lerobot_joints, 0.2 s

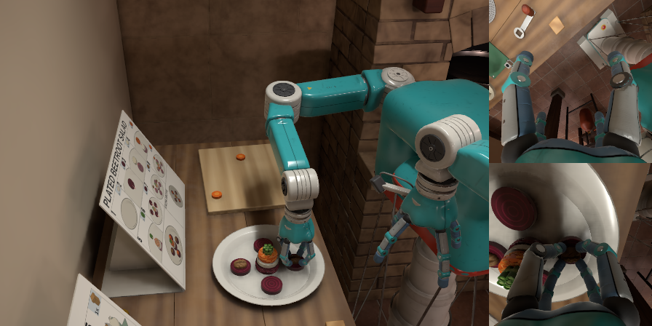R joints 90 23 -84 92 89 -78 -38, 411 0 29, -1 0 -100, -57 82 1, 25, tips 0 -18 123, 20 0 123, 0 20 123, -20 0 123. L joints 105 87 -65 131 -55 98 -19, 299 274 277, 0 0 -100, 0 -100 0, 126, tips 0 73 123, 73 0 123, 0 -73 123, -73 0 123. Torso joints 376. Base. Camera 730 781 835, -20 -82 -54, -97 24 0
{"right_j1.pos": 90.4, "right_j2.pos": 23.4, "right_j3.pos": -84.3, "right_j4.pos": 92.1, "right_j5.pos": 89.2, "right_j6.pos": -78.4, "right_j7.pos": -38.3, "right_grip.pos": 20, "right_thumb_x.pos": 0.0, "right_thumb_y.pos": -18.1, "right_thumb_z.pos": 123.2, "right_index_x.pos": 19.5, "right_index_y.pos": 0.0, "right_index_z.pos": 123.2, "right_middle_x.pos": 0.0, "right_middle_y.pos": 20.4, "right_middle_z.pos": 123.1, "right_ring_x.pos": -20.2, "right_ring_y.pos": 0.0, "right_ring_z.pos": 122.8, "left_j1.pos": 104.9, "left_j2.pos": 87.3, "left_j3.pos": -64.8, "left_j4.pos": 131.0, "left_j5.pos": -54.8, "left_j6.pos": 97.6, "left_j7.pos": -19.4, "left_grip.pos": 100, "left_thumb_x.pos": 0.0, "left_thumb_y.pos": 72.7, "left_thumb_z.pos": 123.1, "left_index_x.pos": 72.8, "left_index_y.pos": 0.0, "left_index_z.pos": 123.1, "left_middle_x.pos": 0.0, "left_middle_y.pos": -72.8, "left_middle_z.pos": 123.1, "left_ring_x.pos": -72.8, "left_ring_y.pos": 0.0, "left_ring_z.pos": 123.1, "t1.pos": 375.6, "forward.pos": 0.0, "left.pos": 0.0, "turn_left.pos": 0.0}

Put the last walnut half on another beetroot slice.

{"right_j1.pos": 90.4, "right_j2.pos": 23.5, "right_j3.pos": -84.2, "right_j4.pos": 92.2, "right_j5.pos": 89.3, "right_j6.pos": -78.4, "right_j7.pos": -38.3, "right_grip.pos": 8, "right_thumb_x.pos": 0.0, "right_thumb_y.pos": -16.1, "right_thumb_z.pos": 122.7, "right_index_x.pos": 17.0, "right_index_y.pos": 0.5, "right_index_z.pos": 122.7, "right_middle_x.pos": 0.0, "right_middle_y.pos": 17.9, "right_middle_z.pos": 122.6, "right_ring_x.pos": -18.2, "right_ring_y.pos": 0.5, "right_ring_z.pos": 122.3, "left_j1.pos": 104.9, "left_j2.pos": 87.3, "left_j3.pos": -64.8, "left_j4.pos": 131.0, "left_j5.pos": -54.8, "left_j6.pos": 97.6, "left_j7.pos": -19.4, "left_grip.pos": 100, "left_thumb_x.pos": 0.0, "left_thumb_y.pos": 72.7, "left_thumb_z.pos": 123.1, "left_index_x.pos": 72.8, "left_index_y.pos": 0.0, "left_index_z.pos": 123.1, "left_middle_x.pos": 0.0, "left_middle_y.pos": -72.8, "left_middle_z.pos": 123.1, "left_ring_x.pos": -72.8, "left_ring_y.pos": 0.0, "left_ring_z.pos": 123.1, "t1.pos": 375.6, "forward.pos": -0.2, "left.pos": 0.0, "turn_left.pos": 0.0}
